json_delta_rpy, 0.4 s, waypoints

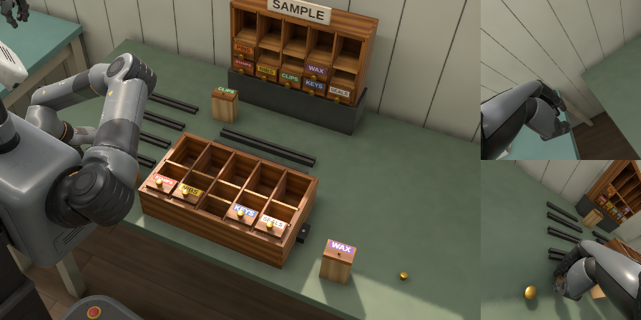R 345 166 20, 0 -1 -100, 93 -36 0, 7, tips 17 30 123, 24 52 125, 6 55 124, -13 40 64. L 480 538 265, 0 0 -100, -97 -26 0, 20, tips 17 -29 124, 25 -65 125, 6 -65 124, -13 -40 66. Base. Camera -298 -806 1164, 56 39 -73, 57 -82 0

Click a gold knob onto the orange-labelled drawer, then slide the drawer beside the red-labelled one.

{"right": {"position": {"x": -0.3, "y": -7.9, "z": 32.3}, "rotation": {"roll": 0.0, "pitch": 0.0, "yaw": -2.0}, "grip": 0.00, "thumb": {"thumb_x": 4.0, "thumb_y": 31.9, "thumb_z": -13.5}, "index": {"index_x": -2.0, "index_y": -18.1, "index_z": -8.1}, "middle": {"middle_x": 0.0, "middle_y": -16.1, "middle_z": -9.0}, "ring": {"ring_x": 0.0, "ring_y": 0.1, "ring_z": -5.0}}, "left": {"position": {"x": 0.1, "y": -0.2, "z": 0.1}, "thumb": {"thumb_x": 0.1, "thumb_y": 0.7, "thumb_z": 0.0}, "index": {"index_x": 0.2, "index_y": -0.2, "index_z": 0.0}, "middle": {"middle_x": 0.0, "middle_y": -0.1, "middle_z": 0.0}, "ring": {"ring_x": -0.1, "ring_y": -0.3, "ring_z": 0.0}}}
